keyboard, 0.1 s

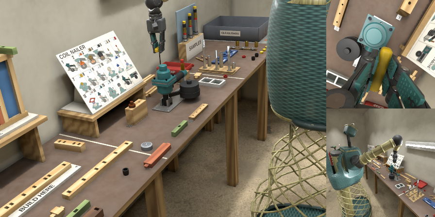R -72 550 1897, 0 100 -1, -94 0 34, 17. Base. Camera 845, -4 42 91, 100 9 0

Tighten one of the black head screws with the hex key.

> d1 e10 x17
